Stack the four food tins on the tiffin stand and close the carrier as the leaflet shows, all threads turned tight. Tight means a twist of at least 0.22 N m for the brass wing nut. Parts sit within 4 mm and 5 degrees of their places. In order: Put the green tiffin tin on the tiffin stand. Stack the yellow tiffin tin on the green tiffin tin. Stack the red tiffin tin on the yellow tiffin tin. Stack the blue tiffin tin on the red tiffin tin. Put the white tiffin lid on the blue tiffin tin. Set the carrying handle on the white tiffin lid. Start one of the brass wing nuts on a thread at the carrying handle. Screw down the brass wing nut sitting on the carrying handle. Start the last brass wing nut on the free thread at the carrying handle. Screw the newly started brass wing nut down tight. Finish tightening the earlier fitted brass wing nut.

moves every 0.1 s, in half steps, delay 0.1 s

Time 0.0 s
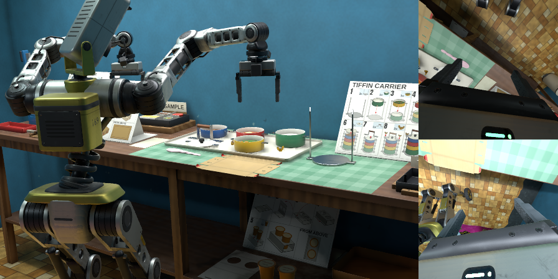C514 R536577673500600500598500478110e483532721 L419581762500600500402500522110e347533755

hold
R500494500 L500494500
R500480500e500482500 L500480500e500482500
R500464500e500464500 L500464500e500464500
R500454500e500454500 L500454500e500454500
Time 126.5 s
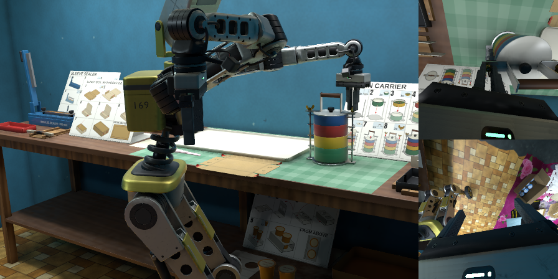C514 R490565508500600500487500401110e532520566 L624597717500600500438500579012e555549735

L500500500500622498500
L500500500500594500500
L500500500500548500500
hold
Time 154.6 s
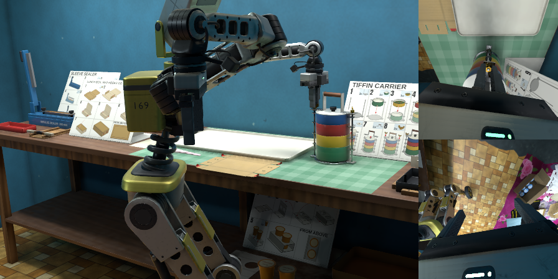C514 R490565508500600500487500401110e532520566 L595597745500600499577501564012e527549767

L500500500500508500500
L500500500500542500500
L500500498500580500500
L500500498500600500500e498492500
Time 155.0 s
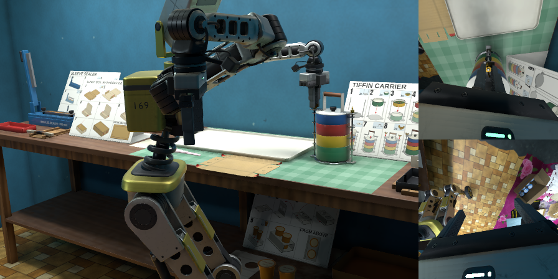C514 R490565508500600500487500401110e532520566 L595597745500600500588500547012e527550767

L500500498500604498500
L500500500499604498500
L500500500498604500500
L500500500500604500500
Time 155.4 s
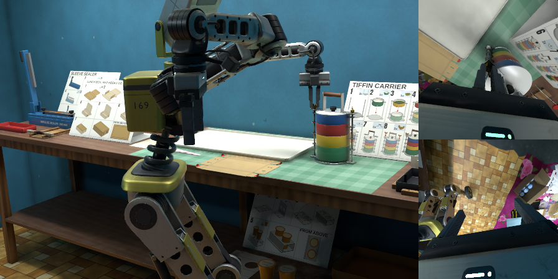C514 R490565508500600500487500401110e532520566 L595597745500600500597500474012e527549767

L500500498500606500500
L500500498498606500500
L500500498498604500500
L500500498499604498500
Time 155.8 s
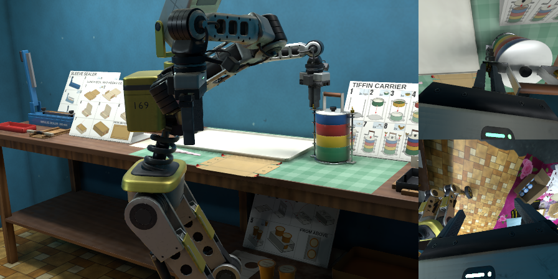C514 R490565508500600500487500401110e532520566 L595597745499600500544500410012e527550767

L500500498499602498500e498498501
L500500498498590500500
L500500498500576500500
L500500498498570500500
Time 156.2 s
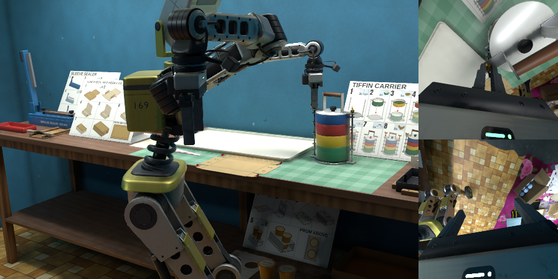C514 R490565508500600500487500401110e532520566 L595597745500600500487500401012e527550767

L500500498498564500500
L500500498498542500500
hold
hold
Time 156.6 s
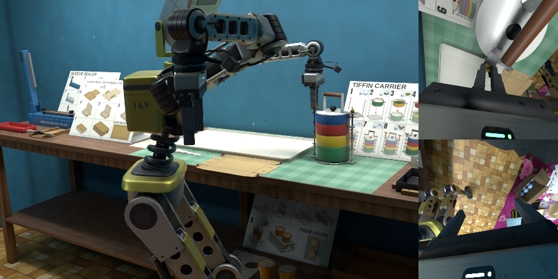C514 R490565508500600500487500401110e532520566 L595597745500600500453500412012e527550767

hold
L500500498500530500500
L500500498500552500500
L500500498498540500500
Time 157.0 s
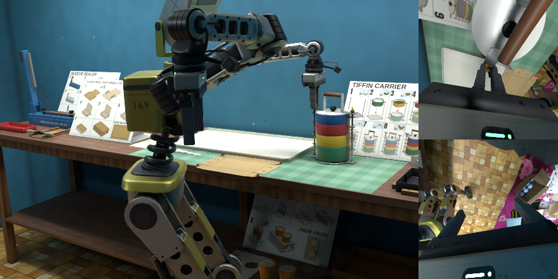C514 R490565508500600500487500401110e532520566 L595597745500600500441500419012e527550767

hold
hold
hold
L500500498498530500500
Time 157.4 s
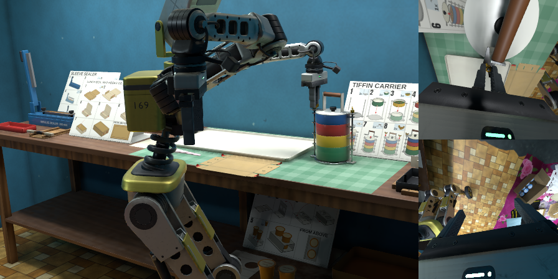C514 R490565508500600500487500401110e532520566 L595597745500600500433500426012e527550767

L500500498499552498500e498496501
L500500498500540498500
hold
L500500498498506500500
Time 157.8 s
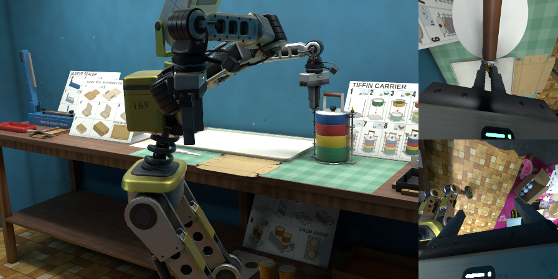C514 R490565508500600500487500401110e532520566 L595597745500600500417500444012e527550767

hold
hold
L500500498500504500524
hold
